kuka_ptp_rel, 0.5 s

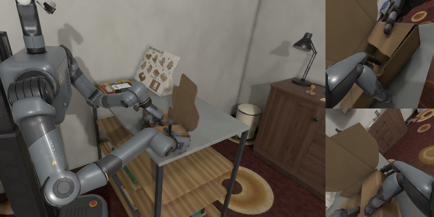R joints 11 43 -26 110 61 -36 80, 594 -104 879, 8 95 -28, 91 -19 -38, 72, tips 22 -15 121, 29 102 125, 6 44 73, -13 40 65. L joints 24 17 -45 112 7 -97 42, 503 25 846, -11 12 -99, -97 18 13, 63, tips 18 8 122, 28 -100 125, 6 -44 75, -13 -40 67. Torso joints 620. Base. Camera 307 -894 1447, 23 86 -46, 97 -23 5

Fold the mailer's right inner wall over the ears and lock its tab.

R: PTP_REL {A1 -0.12, A2 0.04, A3 0.01, A4 0.06, A5 0.03, A6 0.08, A7 -0.07}
R: GRIP(49.7)
R: SET_thumb({thumb_x 0.9, thumb_y 0.7, thumb_z 0.1})
R: SET_index({index_x 0.3, index_y -1.4, index_z -0.6})
R: SET_middle({middle_x 0.0, middle_y 0.1, middle_z -4.4})
R: SET_ring({ring_x -0.1, ring_y 0.6, ring_z -3.9})
L: GRIP(48.2)
